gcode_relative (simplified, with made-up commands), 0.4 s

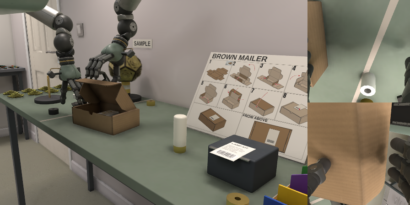R 376 -14 169, -61 2 -80, -80 3 61, 81, tips 0 -49 145, 23 50 147, 0 50 147, -23 50 147. L 391 172 68, 0 -15 -99, 6 99 -15, 126, tips 0 76 145, 23 -74 146, 0 -74 147, -23 -74 147. Base. Camera -326 -729 322, 80 56 -23, 57 -82 0

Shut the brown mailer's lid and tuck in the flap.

T1 G91 G1 X0.1 Y-0.4 Z-1.5 A-0.2 B-0.7 C0.0 S82.3
T1 M100 (thumb) 0.0 -0.3 0.0
T1 M100 (index) 0.0 -1.3 0.0
T1 M100 (middle) 0.0 -1.3 0.0
T1 M100 (ring) 0.0 -2.3 0.0
